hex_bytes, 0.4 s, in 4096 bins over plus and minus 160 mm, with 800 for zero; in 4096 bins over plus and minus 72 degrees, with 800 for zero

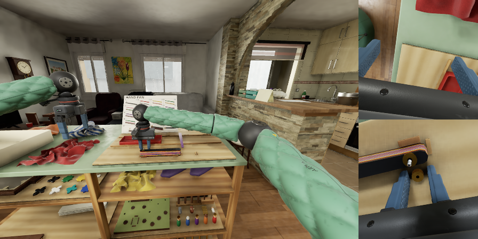R -182 346 571, 0 100 0, -100 0 -7, 28. L -463 206 504, 0 100 0, -8 0 100, 110. Camera 371, 0 29 96, 100 0 0

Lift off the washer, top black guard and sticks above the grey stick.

81B62F50B7FC7FF800B557FE8017FF800800800000
